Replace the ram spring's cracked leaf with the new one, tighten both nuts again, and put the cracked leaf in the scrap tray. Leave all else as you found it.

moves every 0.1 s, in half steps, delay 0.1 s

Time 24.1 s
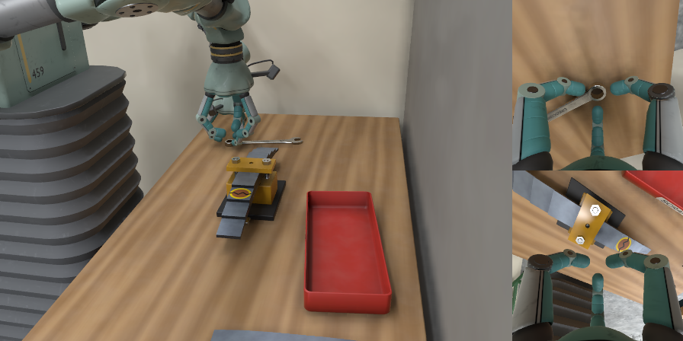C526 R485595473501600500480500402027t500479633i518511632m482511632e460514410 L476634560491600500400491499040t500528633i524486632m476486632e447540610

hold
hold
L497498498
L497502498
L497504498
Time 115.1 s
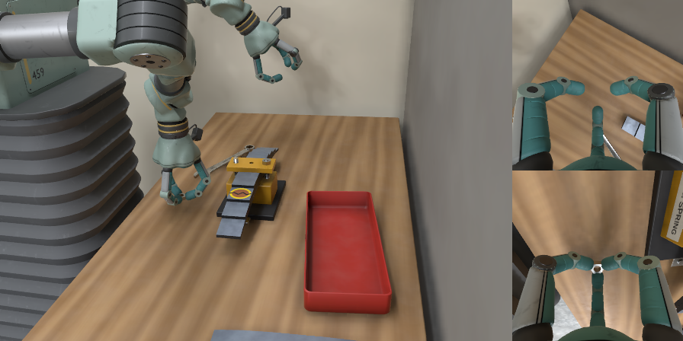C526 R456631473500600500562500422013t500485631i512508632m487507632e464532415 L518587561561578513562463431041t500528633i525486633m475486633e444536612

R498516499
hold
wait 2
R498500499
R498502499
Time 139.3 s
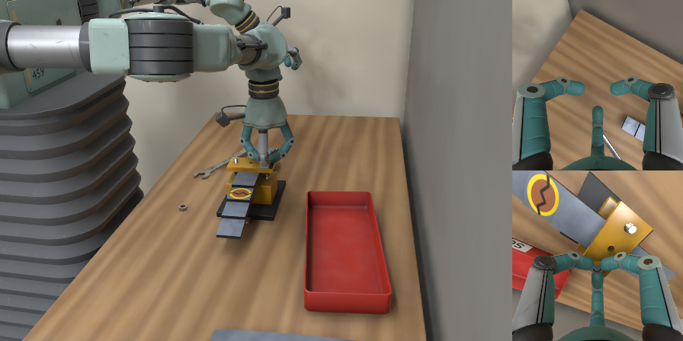C526 R501614480500600500502500600013t500485632i512507631m488507631e465539421 L517587561561578513562463431041t500528633i525486633m475486633e444536612

R498496499501370498500
R498496499501368498500
R498496499500368500500
R498496499500368500500
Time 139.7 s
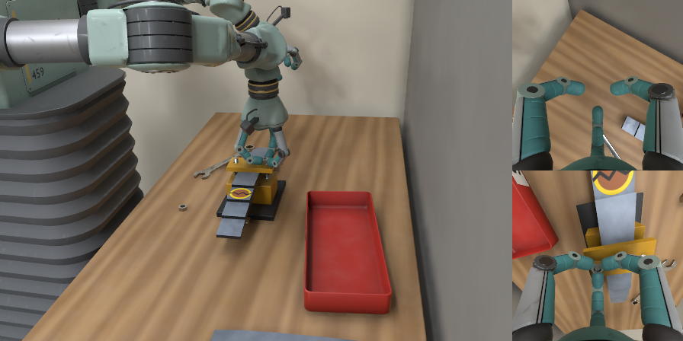C526 R501614480500600501429500571013t500485632i512507632m488507632e465536421 L517587561561578513562463431041t500528633i525486633m475486633e444536612

R498496499500368500500
R498496499500368500500
R498496499500368500500
R497496501501368498500
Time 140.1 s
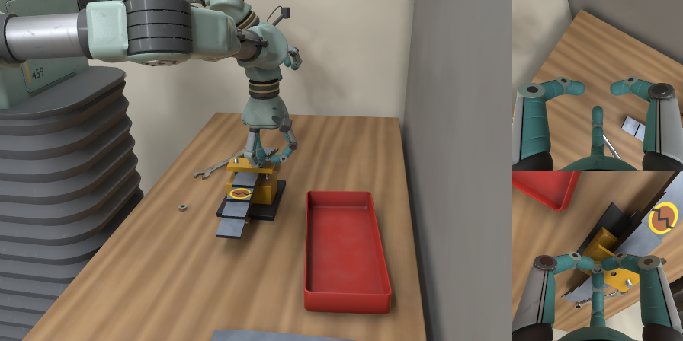C526 R501614480499600500400499498013t500486632i512508632m488507632e465534423 L517587561561578513562463431041t500528633i525486633m475486633e444536612

R497496501501368498500
R497496501501368498500
R497496501500368500500
R497496501500368500500
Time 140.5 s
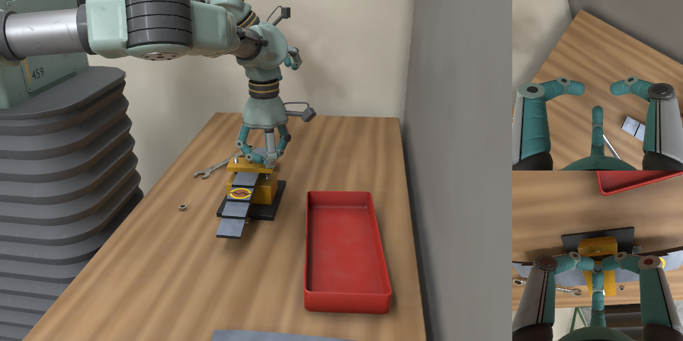C526 R501614480500600501432500426013t500486632i512508632m488508632e465532423 L517587561561578513562463431041t500528633i525486633m475486633e444536612

R497496501500370500500
R497496501500370500500
R497496501500368500500
R497496501500368500500
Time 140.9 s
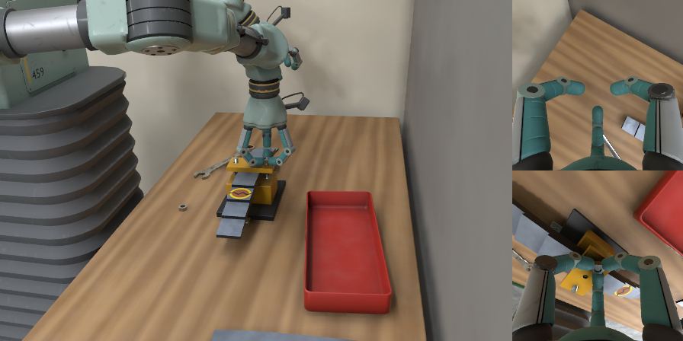C526 R501614480499600500505500400013t500486632i512508632m488508632e465530425 L517587561561578513562463431041t500528633i525486633m475486633e444536612

R497496501500368500500
R497496501500368500500
R497496501500368500500
R497496501500368500500
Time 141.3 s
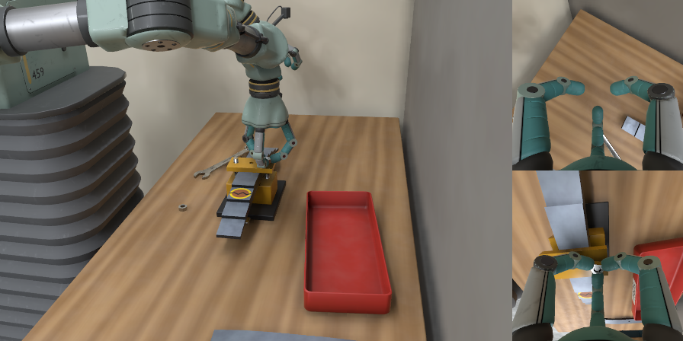C526 R502614480500600499576500435013t500486632i512508631m487507632e464529426 L517587561561578513562463431041t500528633i525486633m475486633e444536612

R497496501500368500500
R496496499500376500500
R496496499500412500500
Ri496495496
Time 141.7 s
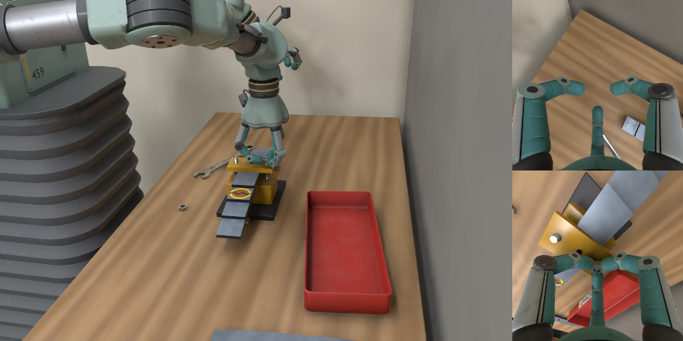C526 R502614480500600499600500507013t500485632i511507631m487507632e464527426 L517587561561578513562463431041t500528633i525486633m475486633e444536612

hold
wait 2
Rt500502498i498498498m503498498
Rt500499500i499500500m500499500
Rt500499500i501501500m499501500
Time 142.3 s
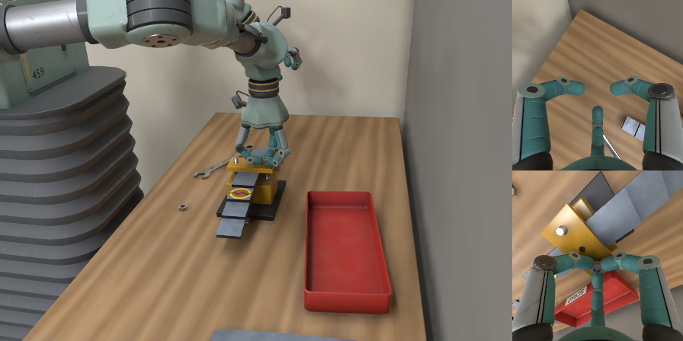C526 R502614480500600499598500518014t500484632i512507631m487507632e464527426 L518587561561578513562463431041t500528633i525486633m475486633e444536612

Rt500497500i502501500m498502500
Rt500497500i504501500m497502500
Ri503501500
hold
Rt500499500i501501500
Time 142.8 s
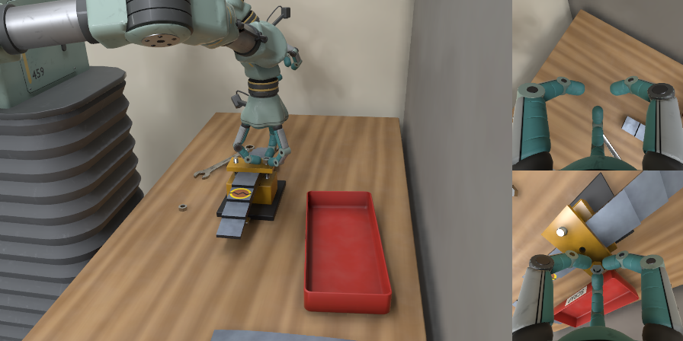C526 R501614480500600499598500518020t500481632i515508632m484509632e464527426 L517587561561578513562463431041t500528633i525486633m475486633e444536612

R499498497500524500500i501501500
R498498499500566500500i501501501
R497498498500606500500i501501501
R497496498501624498500m499501500
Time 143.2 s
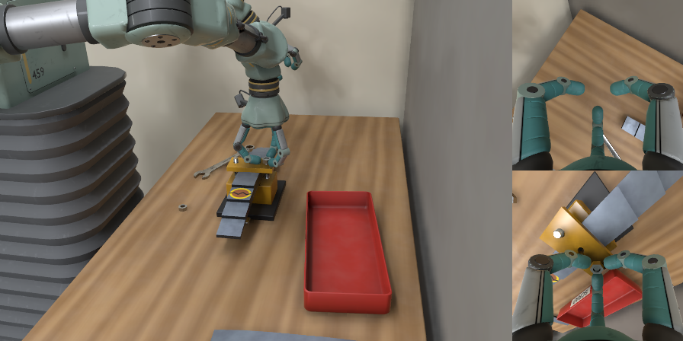C526 R502614480500600499600500504022t500480632i516509632m483509632e464527426 L518587561561578513562463431041t500528633i525486633m475486633e444536612

R497496498501630498500
R497496498501632498500
R497498498500632500500
R497498498500632500500
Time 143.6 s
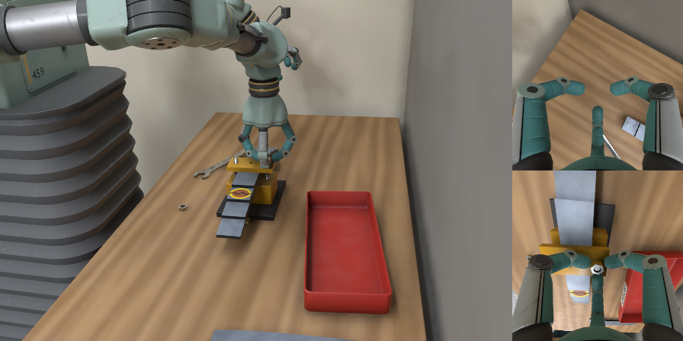C526 R502614480500600500574500432023t500480632i517510633m483510633e464528425 L517587561561578513562463431041t500528633i525486633m475486633e444536612

R497498498500630500500
R496498499500630500500e501518498
R497498498500632500500
R497496498500632500500
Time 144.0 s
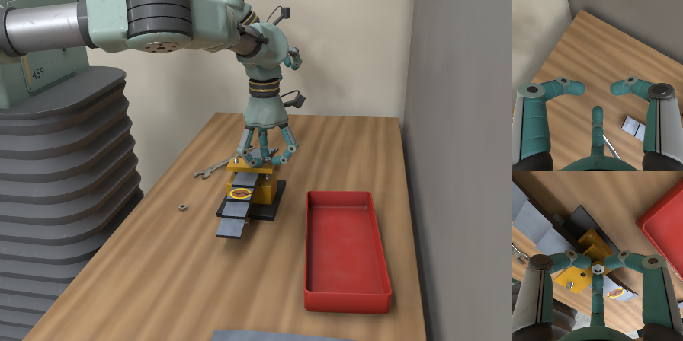C526 R502614480499600500503500400023t500480632i517510633m482510633e464529425 L518587561561578513562463431041t500528633i525486633m475486633e444536612

R499496497501632498500
R498496499501630498500
R496498499500632500500
R496498499500632500500
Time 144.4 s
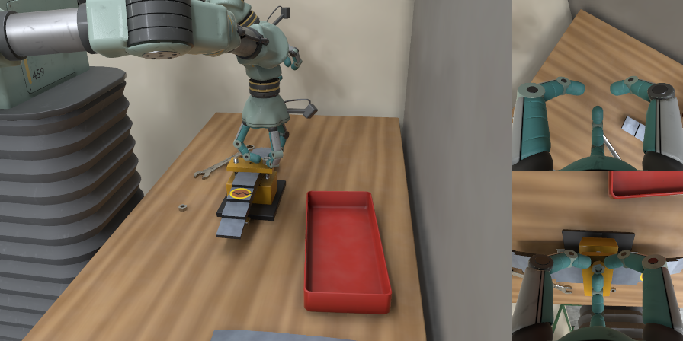C526 R502613480500600501430500429024t500480632i517510633m482510633e465532423 L518587561561578513562463431041t500528633i525486633m475486633e444536612

R496498499500632500500
R497496498500630500500
R497496498500630500500
R497498498500632500500
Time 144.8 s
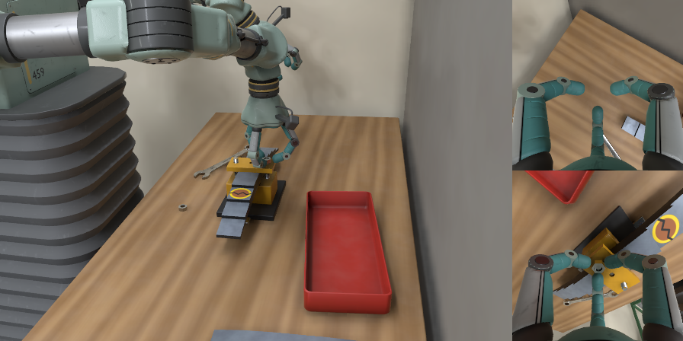C526 R502614480500600501400500502024t500480632i517510633m482510633e465533423 L518587561561578513562463431041t500528633i525486633m475486633e444536612

R498498499500632500500
R497498498500632500500
R497496498500632500500
R497496498500632500500
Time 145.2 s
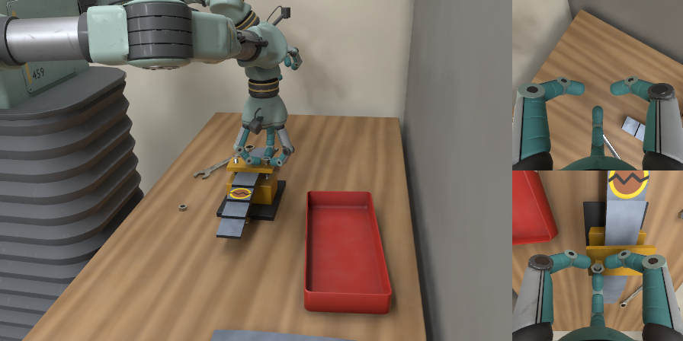C526 R502614480500600500432500573024t500480632i517510633m482510633e465535422 L517587561561578513562463431041t500528633i525486633m475486633e444536612

R497498498500632500500
R498498499500630500500
R498498499500606500500
R498496499500564500500
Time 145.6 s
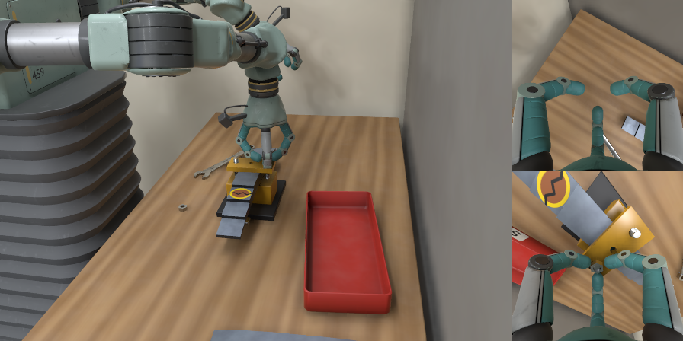C526 R501614480500600500506500600024t500480632i517510633m482510633e465538421 L517587561561578513562463431041t500528633i525486633m475486633e444536612

hold
hold
Rt500505500i496497500m504497500
R497498498
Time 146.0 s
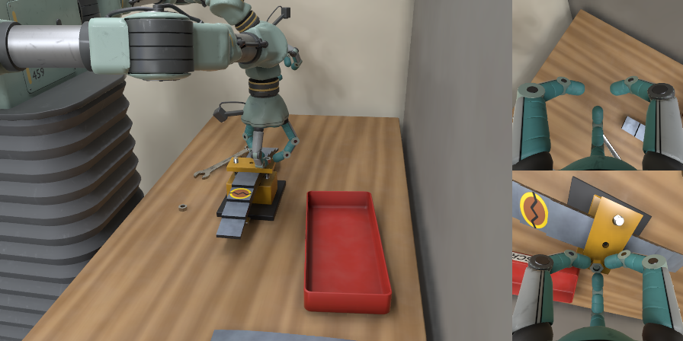C526 R502613480500600500533500594024t500480632i517510633m482510633e465539421 L518587561561578513562463431041t500528633i525486633m475486633e444536612

Ri496497500m504497500
Rt500499500i499500500m501500500
Rt500501499i497499498m502499498
Rt500503497i495497496m505498496
Rt500505497i494496495m506497495
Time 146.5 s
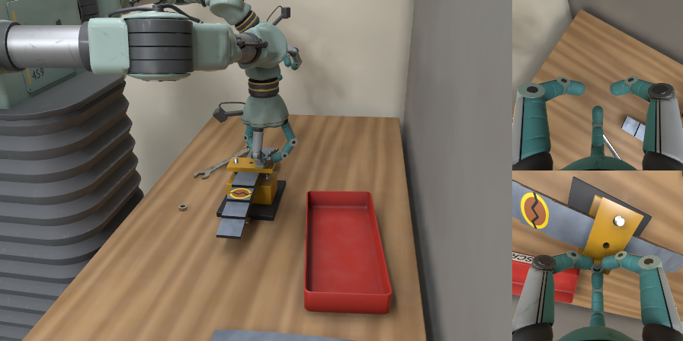C526 R502613480500600500533500594016t500483632i513508633m486508632e465539421 L517587561561578513562463431041t500528633i525486633m475486633e444536612

Ri495497496
R497496498500476500500t500505498i495497497m505497498
R497496498500434500500t500503499i497498498m503498499
R497496498501396498500
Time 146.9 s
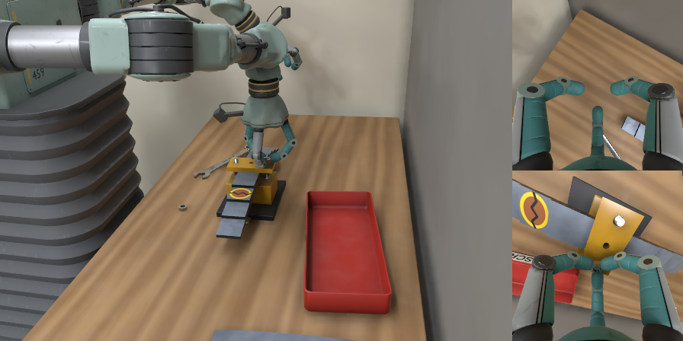C526 R502614480500600500530500595013t500485632i512507631m488507631e465539421 L518587561561578513562463431041t500528633i525486633m475486633e444536612

R498496499501376498500
R498496499500370500500
R498496499500368500500t500504498i496497497m504498497
R498496499500368500500i495496497m505497497
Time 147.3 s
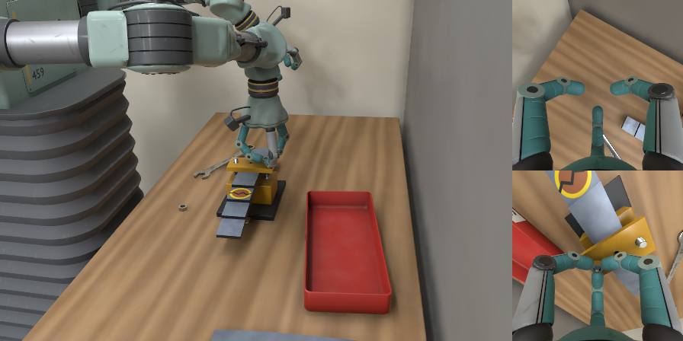C526 R501614480500600500463500593013t500485632i512507632m488507631e465536421 L517587561561578513562463431041t500528633i525486633m475486633e444536612

R498496499500368500500
R498496499500368500500t500504498
R498496499500368500500i494496496
R498496499501368498500
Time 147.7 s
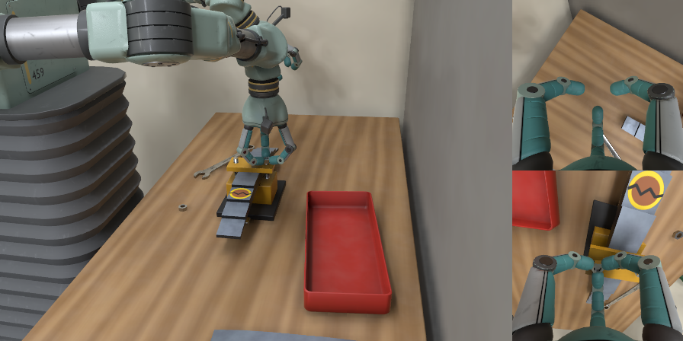C526 R501613480500600500407500537013t500485632i513507632m488507631e465534423 L517587561561578513562463431041t500528633i525486633m475486633e444536612

R498496499501368498500
R498496499500368500500
R497496501500370500500
R497496501500370500500
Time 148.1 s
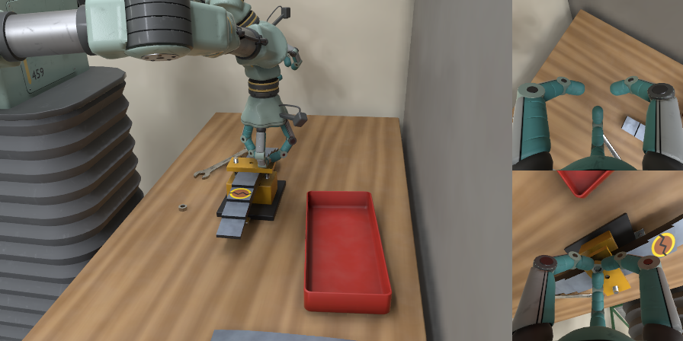C526 R501613479500600500409500459013t500485632i512508632m488507632e465532423 L517587561561578513562463431041t500528633i525486633m475486633e444536612

R497496501500368500500
R497496501500368500500
R497496501500368500500
R497496501500368500500
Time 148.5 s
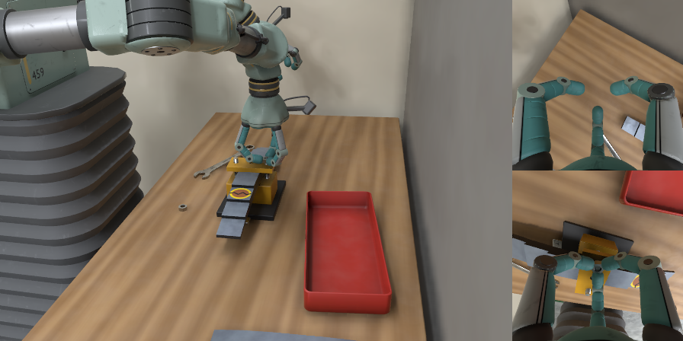C526 R501613479499600500466500406013t500486632i512508632m488507632e464530424 L518587561561578513562463431041t500528633i525486633m475486633e444536612

R497496501500368500500
R497496501500368500500
R497496501500368500500
R497496501500368500500i496495497m506496496
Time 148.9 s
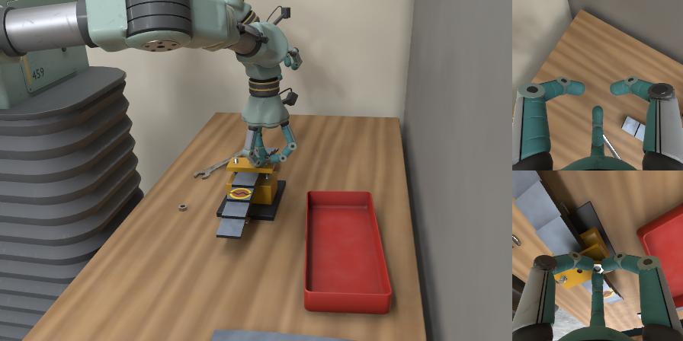C526 R502613479500600499544500410013t500485632i512508632m487507632e464528425 L518587561561578513562463431041t500528633i525486633m475486633e444536612

R497496501500368500500
R497496501500368500500
R496496499500368500500
R496496499500392500500
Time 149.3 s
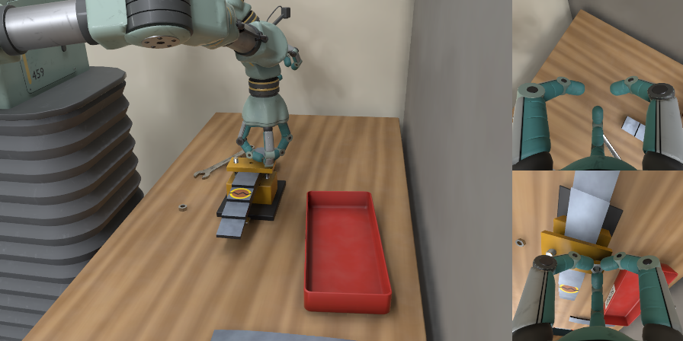C526 R502613479500600499595500470013t500485632i512507632m487507632e464527426 L517587561561578513562463431041t500528633i525486633m475486633e444536612

R496496499500436500500
hold
Rt500503498i498497498m504498497
hold
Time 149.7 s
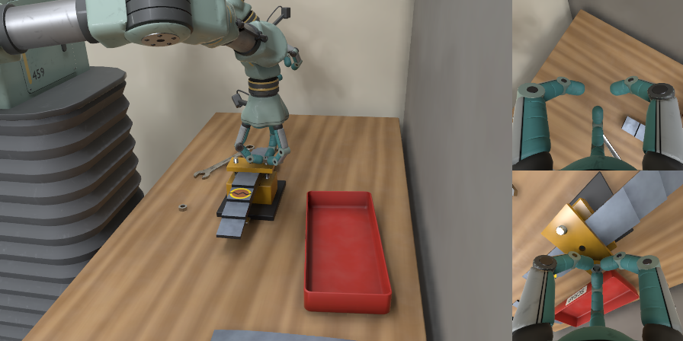C526 R502613480500600499598500518013t500485632i512507632m487507632e464527426 L518587561561578513562463431041t500528633i525486633m475486633e444536612

R496498499500500500500
Rt500502499i499498499m502499499
Rt500501500i499500500m500499500
Rt500498500i501501500m499501500
Rt500497500i502501500m498501500
Rt500496500i504501500m497502500
hold
Ri502501500
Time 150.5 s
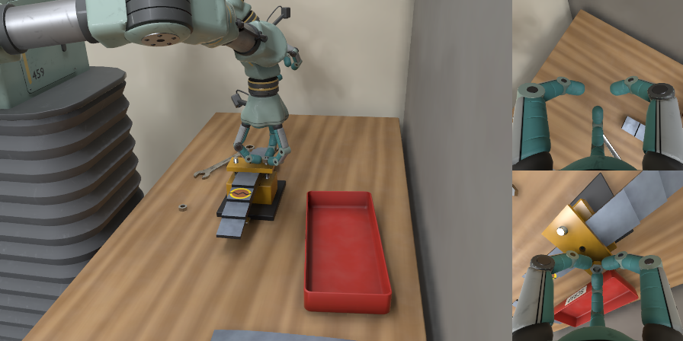C526 R502613480500600499598500518018t500482632i514508632m485508632e464527426 L517587561561578513562463431041t500528633i525486633m475486633e444536612

Ri502501500
R498496499500522500500
R498496499500562500500i501501500
R498496499500600500500
